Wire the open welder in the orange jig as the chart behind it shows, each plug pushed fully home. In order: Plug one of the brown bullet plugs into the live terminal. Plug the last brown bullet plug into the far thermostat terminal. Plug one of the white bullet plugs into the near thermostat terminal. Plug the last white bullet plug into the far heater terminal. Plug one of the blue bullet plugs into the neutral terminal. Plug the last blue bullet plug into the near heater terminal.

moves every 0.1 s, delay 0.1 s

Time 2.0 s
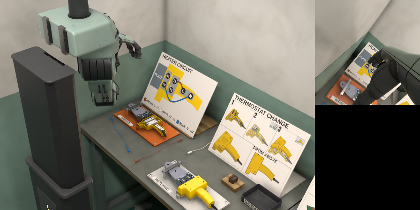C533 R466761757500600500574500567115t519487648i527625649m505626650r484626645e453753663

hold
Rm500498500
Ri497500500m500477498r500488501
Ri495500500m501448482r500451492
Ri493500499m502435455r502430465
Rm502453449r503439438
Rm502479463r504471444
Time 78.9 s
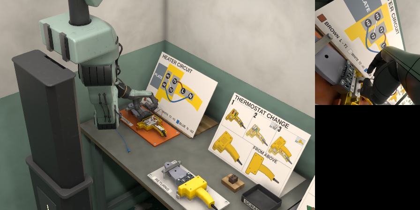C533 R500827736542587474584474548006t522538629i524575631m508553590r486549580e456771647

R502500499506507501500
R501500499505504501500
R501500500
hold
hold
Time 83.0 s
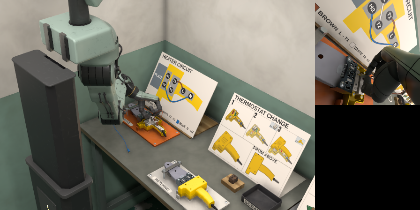C533 R503832733525591467591490540000t523544629i526566631m508553586r486549577e461768652

Rm500500496r500500497
Ri503486492m500500496r500501497
Rm500500496r500501497
hold
Rt502514492m500500497r500501497
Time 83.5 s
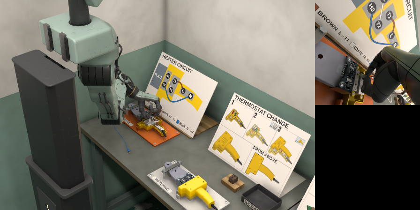C533 R503832733525591467591490540000t522544629i525565631m508553581r486550572e461768652

R499500501500499500500m500500497r500501497
R499500502496495497500
R499500503492490493500m500501498r500501498
R498499505490488492500
R498500505490488492500
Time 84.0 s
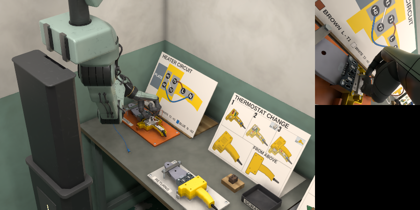C533 R503832734532588464587488547000t522544629i525565631m508553576r486551568e459768652

R498500504490488491500
R498500503490488491500
R498501504490488492500
R497501504490488492500
R497501503490488492500
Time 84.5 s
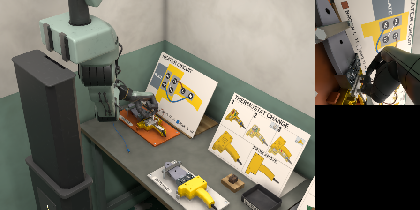C533 R503831736554573458572486568000t522544629i525565632m508554576r486552568e456766654

R498501503491488492500
R498501503491487492500
R497502502490487491500
R497502502490488491500
R498502502491489492500
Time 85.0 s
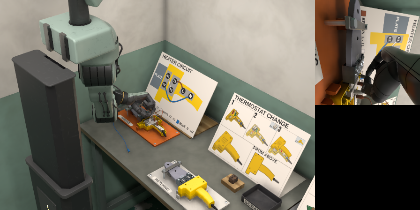C533 R502830738574555461552491585000t522544629i525565632m508554576r486552568e454767653

R499502501494493496500
R500502499498498499500
R501503499
hold
hold
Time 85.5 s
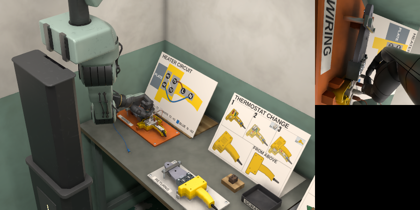C533 R502830739581546464542495590000t522544629i525566632m508554576r486552568e453768652

R500503499
hold
R500502499
R500501499
hold
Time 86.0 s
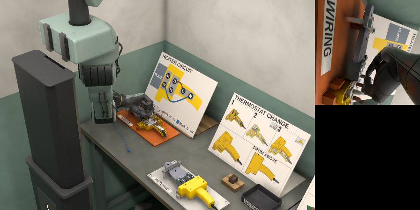C533 R502830739581546465542495590000t522544629i525566632m508554576r486552568e453767652

R500502499
hold
R500503499
hold
hold
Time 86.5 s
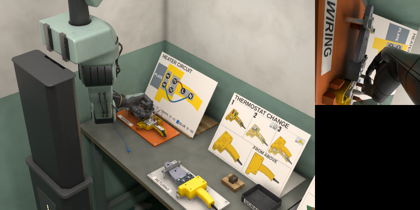C533 R502830739581546465542495590000t522544629i525566632m508554576r486552568e453767652

Rt502513493i503485490
hold
R500503498500500500500
R499502498501500498500
R499501498502500496500
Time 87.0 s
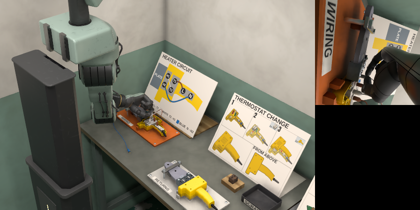C533 R501830739581546465542495590000t522544629i526566632m508554576r486552568e453767652

R499501498503500495500
R499502498503500495500
hold
R500503499
R501503499500501500500
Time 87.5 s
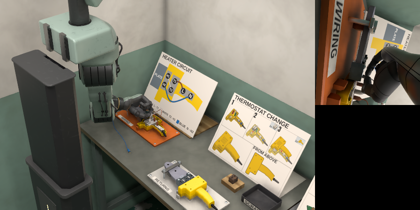C533 R501830738585541467541488590000t522544629i526566632m508554576r486552568e451767653

hold
hold
R500503500500500500500t503516492i502483488
R500504499t504519489i503480485
R501506499t505520489i504479485
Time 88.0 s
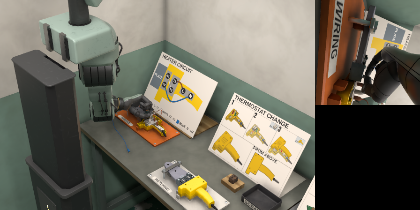C533 R501831739585541467542487590000t522544629i526566632m508554576r486552568e451766654

R501507499i504479484
R501508499
R501509499
R501509498
hold
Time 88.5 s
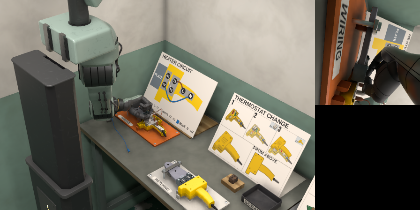C533 R501832739585541467541487590000t521544629i525566632m508554576r486552568e451764657

hold
hold
R501504499t503511495i502489493
Rt500501500i500499500
R501502500t500499500i500501500
R501501500
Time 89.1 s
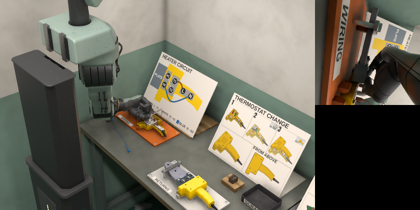C533 R500832739585541467542487590000t520544629i525566632m508554576r486552568e451764657

R500499501t500498500i500501500
R499496502t500498500i500502500
R493486504501500501500t500495500i499506500m500500501r500500501
R486477506501500502500t501493500i499510499m500499506r500498505
R479477509500497505500m500498509r500497508
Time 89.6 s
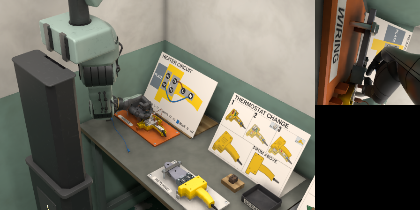C533 R499830740585542467542487590001t520541630i524569632m508554576r486552568e450765656

R475482511498494509500t502497499i500504499m500498509r500497508
R482490507496492510500t501500499m500500507r500499506
R493497502493489510500m500501505r500500504
R499501498492488511500
R500501498492488511500r500500502
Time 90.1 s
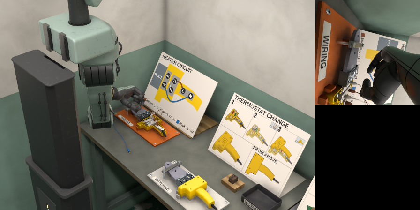C533 R489823744581553474531499595009t522536629i524576631m508552588r486548578e450771646

R499501497492487510500
R498501496493487511500
R497501493494487512500
R497500490494488512500
R497500488494488512500
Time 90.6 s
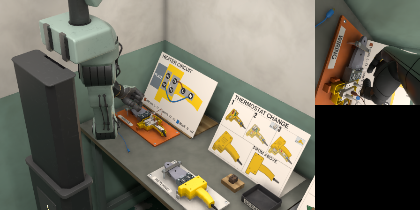C533 R488824743574565484508516598009t522536628i524576631m508553589r486548580e455777636

R496501488495487512500
R496501487494487512500
R496501487494488512500
R496501487493489512500
R496502486491488511500
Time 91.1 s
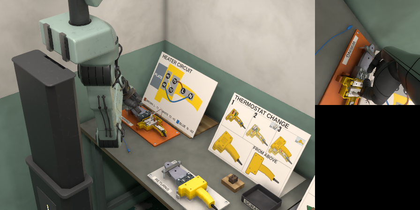C533 R485824736560580494476525594009t522536628i524576631m508553589r486548580e460780628

R496502486490488511500
R495502486490489511500
R495503486490489510500
R496504485490488510500
R496506484491488511500
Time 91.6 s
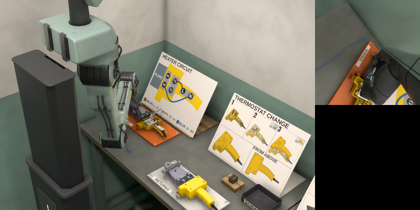C533 R482825729546589493452532582009t522536628i524576631m508553589r486548580e464780628

R496507483492489511500
R497509482493489511500
R497510482493489511500
R496511482493489511500
R496511483494489511500
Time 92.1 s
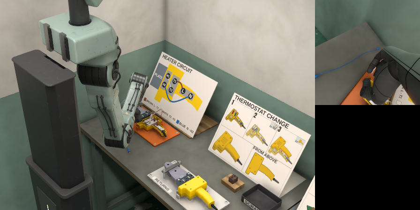C533 R478830719528595488427529561009t522536628i524576631m508553589r486548580e468780629

R496511483493489510500
R497510482492489509500
R496510482492488509500
R496510483492488508500
R496510484491488507500
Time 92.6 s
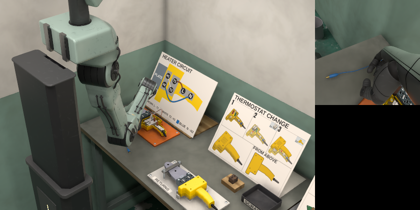C533 R476835710515597482412521542009t522536628i524576631m508553589r486548580e471779631

R496510484490489507500
R496510484491489507500
R496509484491488507500
R496508487492490506500
R497506490494493505500
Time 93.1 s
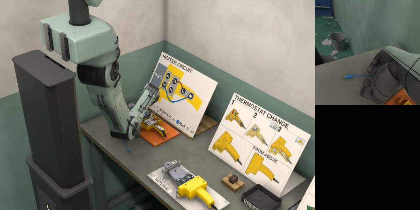C533 R473841699507594467402512515009t522536628i524576631m508553589r486548580e474775637

R498503494497496503500
hold
hold
hold
R502502489500499500500
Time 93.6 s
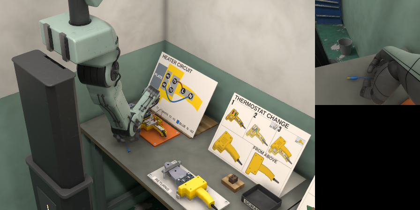C533 R472843696505592462401508508009t522536628i524576631m508553589r486548580e474774640

R504505479
R503508478
R503509482
R502511490
R500510497
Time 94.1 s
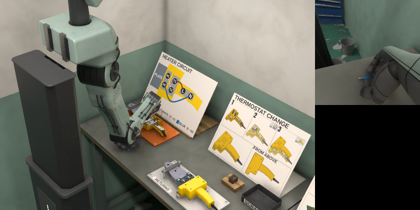C533 R473846687505593463401508507009t522536628i524576631m508553589r486548580e473778632

R500506500
hold
R500501500500499499500
hold
hold
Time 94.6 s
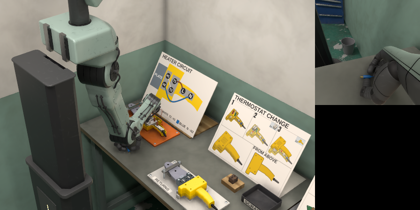C533 R473848687505592462401508506008t522536628i524575630m508553589r486548580e473778632

Rt500501500i499499500
Rt500504500i500496500
hold
Rt500504500i500496501
R501501500i500496501
Rt500502500i500496501
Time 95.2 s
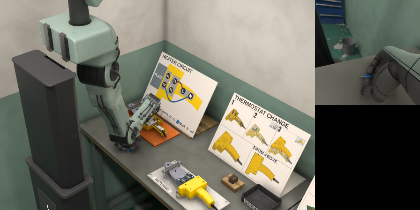C533 R473848687506592462401508506003t522540628i524572630m508553589r486548580e473778632

Rt500503500i500496500
Rt500503500i500495500
Rt500504500
Rt500501499i500499500
Rt501504497i501497498m500500498r500500498
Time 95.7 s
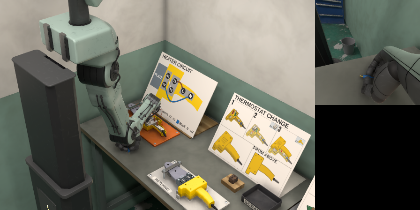C533 R473848687506592462401508506000t522543629i525567631m508553589r486548580e473778632

Rt501507496i501494496m500500496r500500496
hold
Rt501508497i501493497m500500496r500500496
Rm500500496r500500497
Rm500500496r500500497
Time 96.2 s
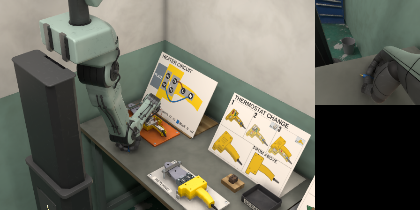C533 R473848687506592462401509506000t523544628i525566630m508553585r486548576e473778632

Rm500500496r500501497
R500500500500501500500t501509496i502491495m500500496r500501497
R501497500502503499500t501514492i503486491r500501497
R502493499505506498500m500500497r500501497
R503489494507508498500t501509495i502490494m500501497r500501497
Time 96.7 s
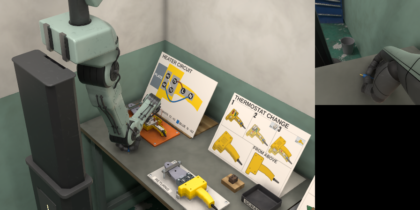C533 R474848687505593463401509508000t523544628i525566631m508553579r486550571e473778631

R504487487508509497500t500507497i501491495
R506487478508509496500t500509496i501490494r500502498
R508488470508510495500t501511495i502488493
R510488466508510494500t501513493i503486491
R511487462508511494500t502515492i504484490
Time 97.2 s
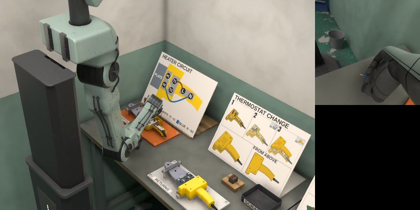C533 R476842681506597475404512524000t522544628i525566631m508554576r486551567e467785611

R511486460509512494500
R513486464511512493500i504484489
R514486473512510492500
R516487495514506493500
R518489518516502493500
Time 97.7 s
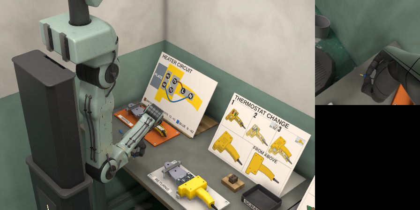C533 R484834661515599495414516549000t523545628i525566631m509554576r486552567e453786585

R519492536516499494500
R518494546516497494500
R518494549516496494500
R518494548517496495500
R519495548518497495500
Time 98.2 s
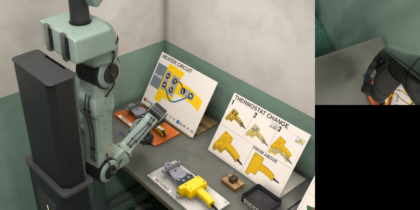C533 R494829681526593525415509552000t523545628i525566631m509554576r486552567e456786589

R520496548518497494500
R520497545518497494500
R520499542519498495500
R521502538519499495500
R521504534518500495500
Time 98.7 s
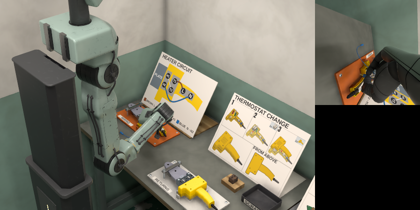C533 R504826705531580552413502549000t523544628i525566631m509554576r486552567e463786598

R517509526514501497500
R512511518510501498500
R506508509
R501503502502500499500
R499500500i503485491
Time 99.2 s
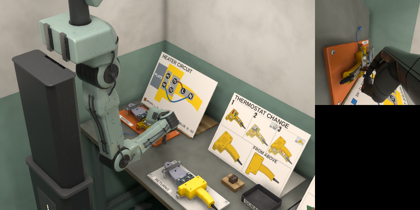C533 R513829721536562570413495549000t523545628i525566631m509554576r486552567e467786602

Rt501511495i502489494m500500499
R500500500t501508497i502492496
hold
R500501499503500498500t501508496i502491495
R498502498507500495500m500500501
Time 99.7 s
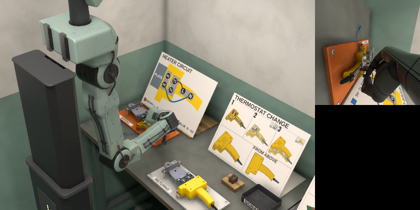C533 R513829721536562570413495549000t523545629i525566631m509554575r486552567e467786602

R497503497510500494500t500509496i501490495
R497503497511500493500t500508496i501491495
R499503498512501493500t501509496i502490495
R499504498511501493500t501508496i502491495
R499504497508501495500t501509495i502490494
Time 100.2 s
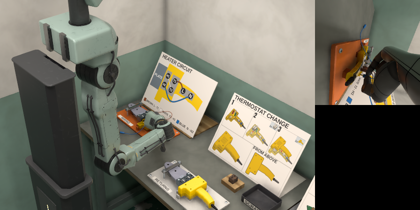C533 R512830720542544579413496548000t522545629i525566631m509554576r486552567e463786597

R499503498t501508496i501491495
R499503499501500499500
R500501499
R500501498
R500501498
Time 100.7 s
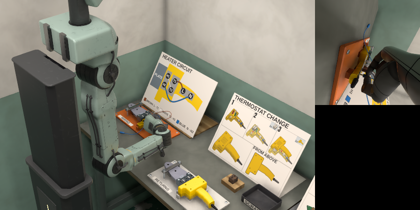C533 R512831720545536582413497549000t523545629i525566631m509554576r486552567e461786595

R501501499t501509495
R501502501t501511494i502489493
R501503501t501513493i502487492
R501503501t502514492i503486491
R501503500t502516491i503484490
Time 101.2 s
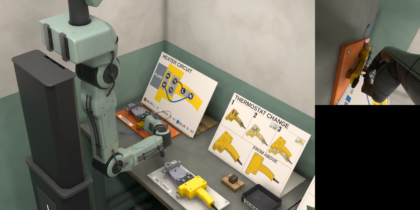C533 R512831719545536582413497549000t522545629i525566631m509554576r486552567e461786595

Rt503517490i504483489
R500503500
Rt502517490
hold
Rt503519489i504481487
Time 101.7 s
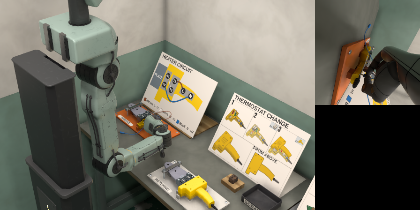C533 R512832719545536582413497549000t522545629i525566632m509554576r486552567e461786595

R501503501i504480486
R501505501
R501507500i504480486
R500509500
R500510500
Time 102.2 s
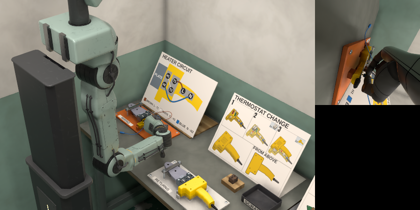C533 R512832720545536582413496549000t522545629i525566632m509554576r486552567e462786596

R500510500
hold
hold
Rt506518490i504481488
R500506500t503509496i502491495
R500505500t500499500i500499500
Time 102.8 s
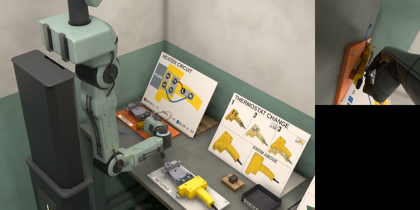C533 R512833720545535582413496549000t519546628i525566631m509554576r486552567e462786596

R500503500i500501500
R500502501t500499500
R500499502t501499500i500501500
R500498502499500500500t501498500i500502500
R500496502496500502500t501494500i499506499m500500501r500499501
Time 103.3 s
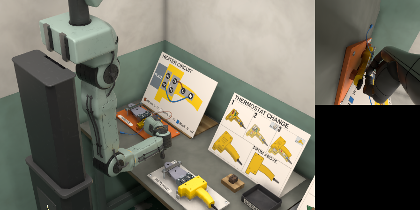C533 R512834720545536582413497549000t519544628i525567631m509554576r486552567e462787596

R501494502492499505500t502491501i499508499m500499506r500498506
R501494501490499506500t502492501i499506500m500499507
R501495500491500505500t502498500i500502500m499500507r500499506
R500497500494500503500t501502500m499500507r500499506
R500499500m500499506r500499506
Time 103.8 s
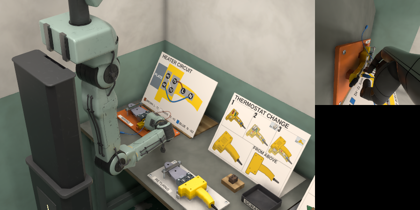C533 R512832720541548577413497549009t521535629i524575631m508553582r486550572e463786598

Rm500500503r500499505
Rm500500502
Ri500498500m500500502
R500500499t500503500i500495500
Rt500504500
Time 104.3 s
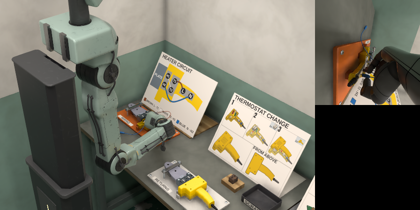C533 R512832720540552576413497549005t522538629i524574631m508552589r486549580e464786598

R500499499i500495500
Rt500503500i500495500
Rt500503500i500495500
Rt500503500i501495500
Rt501502498i501497498
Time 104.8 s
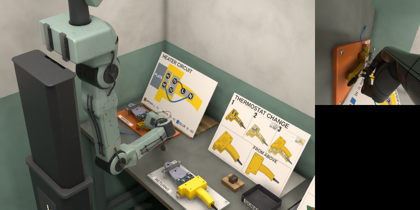C533 R512831720540552576413497549000t522543629i524567631m508552590r486549580e464786598

Rt502509495i502490494m500500497r500500497
R501501500t502517490i503484489m500499496
R501502500t503519489i504483488r500500496
R500503499t503519490i504481488m500500496r500500497
R500505499m500500496r500500497
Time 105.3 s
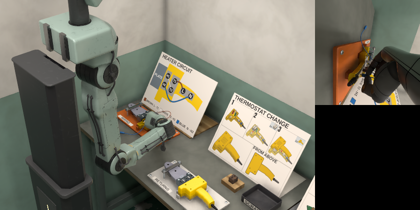C533 R512832720540552576413497549000t522545628i525566630m508551586r486549576e464786598

R500507499m500500496r500500497
R500508499m500500496r500501497
R500509499
Rm500500496r500501497
hold
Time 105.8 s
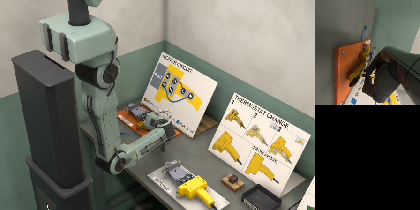C533 R512833720540551576413497549000t521545628i525566631m508552580r486550572e464786598

R500504499m500501497r500501497
hold
Rt503514493i503485491
Rt501505498i501494497m500499501r500500501
R500503500t500499500i499500500r500499501
R500502500i500501500
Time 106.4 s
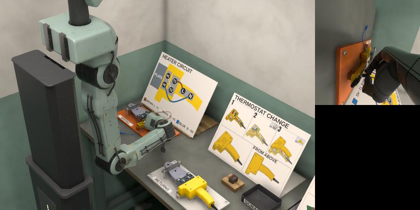C533 R512833720540551576413497549000t520545628i525566631m508552577r486551569e464786598

R500501501t500499500i500501500
R500500502t501499500i500501500
R500497501t501497500i500503500
R497486495t501492500i499509499m500500504r500499503
R493476488499500502500t501492500i499508499m500500507r500499506
R486476480496502505500t501496501i499504500m500500507r500499507
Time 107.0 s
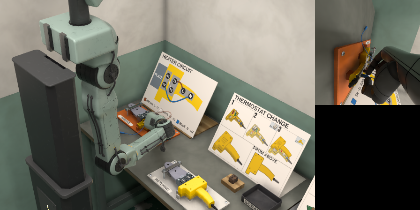C533 R512832719540552575413497549000t521542628i525569631m508552578r486550569e463786597

R482481477493505507500t501501501m500501507r500499506
R483491487494508510500i500499500m500501505r500500504
R486499499495511512500r500500503
R488503504495513513500
R489503505496513513500m500500501
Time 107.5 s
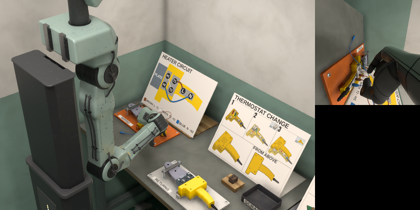C533 R503824711539565565420489559006t522538629i524575631m508552588r486548579e457786589

R489502504496512513500
R488502503496512513500
R489502504496513512500
R489503504496513512500
R490502504496513513500
